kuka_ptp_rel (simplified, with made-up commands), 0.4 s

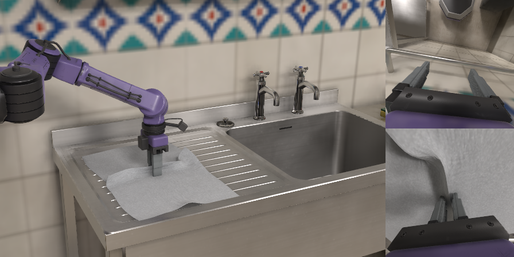R joints 95 13 -64 92 -115 74 -37, 303 -637 13, 0 0 -100, -100 -4 0, 18. L joints 137 -7 41 56 11 -104 70, 552 -4 351, 0 0 -100, 0 100 0, 94. Torso joints 840. Camera -1068 -110 683, 85 -40 -34, -43 -90 0

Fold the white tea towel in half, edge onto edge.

R: PTP_REL {A1 0.90, A2 -0.46, A3 -0.69, A4 0.96, A5 -0.44, A6 0.32, A7 -0.22}
R: GRIP(5.6)
L: PTP_REL {A1 0.13, A2 0.08, A3 0.01, A4 0.23, A5 -0.04, A6 0.12, A7 -0.03}
